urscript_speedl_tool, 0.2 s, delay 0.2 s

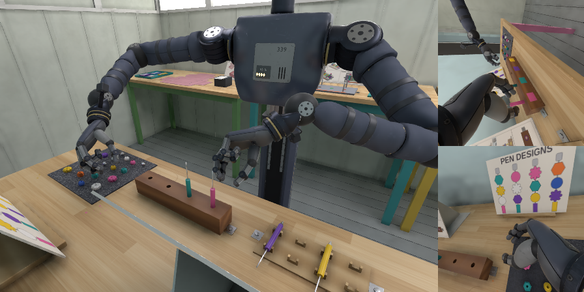R -315 327 548, 61 67 -42, -63 10 -77, 32, tips 15 23 124, 24 70 125, 6 70 125, -10 40 66, -21 39 60. L 16 312 447, -42 68 -60, 83 1 -56, 27, tips 15 -26 124, 24 -68 126, 7 -68 125, -10 -40 65, -22 -40 58. Base. Camera 407, -1 46 89, 100 3 0

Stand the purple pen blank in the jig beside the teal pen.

speedl(in_tool([0.000, 0.000, 0.000, 0.00, 0.00, 0.00]), a=5) # right
rq_move(171) # right
set_thumb([0.000, 0.000, 0.000]) # right
set_index([0.000, 0.000, 0.000]) # right
set_middle([0.000, 0.000, 0.000]) # right
set_ring([0.000, 0.000, 0.000]) # right
set_little([0.000, 0.000, 0.000]) # right
speedl(in_tool([-0.020, 0.117, 0.001, 0.01, 0.72, -0.01]), a=5) # left
rq_move(184) # left
set_thumb([0.000, 0.000, 0.000]) # left
set_index([0.000, 0.000, 0.000]) # left
set_middle([0.000, 0.000, 0.000]) # left
set_ring([0.000, 0.000, 0.000]) # left
set_little([0.005, -0.001, 0.004]) # left
set_base([0.000, 0.000, 0.00])
